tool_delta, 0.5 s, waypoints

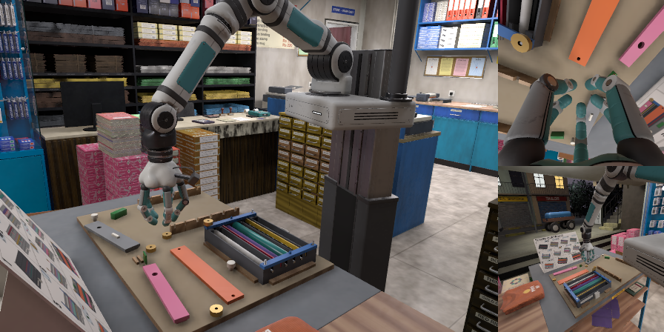R -209 382 852, 0 100 0, -99 0 -17, 34, tips 0 -24 146, 24 -8 147, 15 20 146, -15 21 146, -23 -7 146. Base. Camera 485, 1 27 96, 100 -2 0

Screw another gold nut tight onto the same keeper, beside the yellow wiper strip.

R508534553500500405499t500499500i500500500m500500500r500500500l500500500
